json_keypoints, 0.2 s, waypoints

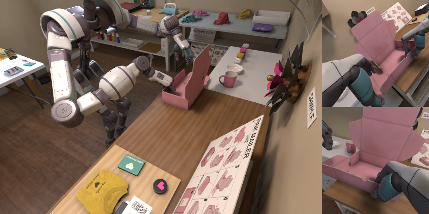R 642 -16 42, 2 35 -94, 100 -5 1, 3, tips 21 47 153, 30 68 155, 6 73 154. L 641 213 136, 7 -2 -100, -92 38 -8, 80, tips 21 -7 153, 29 -108 155, 6 -108 154. Base. Camera 1052 -806 698, -38 64 -67, 88 47 -6
{"right": {"points": [639.8, -57.0, 155.0, 631.0, -15.0, 42.4, 654.0, -16.1, 42.5], "thumb": [21.2, 46.8, 153.5], "index": [29.6, 67.8, 155.2], "middle": [5.8, 72.7, 154.3]}, "left": {"points": [631.7, 215.5, 255.7, 594.4, 231.7, 132.2, 686.9, 193.7, 140.0], "thumb": [21.2, -7.3, 153.3], "index": [29.4, -108.1, 154.8], "middle": [6.1, -108.0, 154.3]}, "base": [0.0, 0.0, 0.000]}

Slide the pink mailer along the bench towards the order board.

{"right": {"points": [650.9, -64.7, 162.0, 643.1, -22.9, 49.3, 663.1, -23.5, 49.5], "thumb": [22.7, 56.3, 150.0], "index": [29.6, 61.0, 152.1], "middle": [5.8, 69.2, 152.8]}, "left": {"points": [631.6, 215.6, 255.7, 594.2, 231.8, 132.2, 687.0, 193.7, 140.0], "thumb": [21.2, -6.9, 153.3], "index": [29.4, -108.0, 154.7], "middle": [6.1, -108.0, 154.4]}}
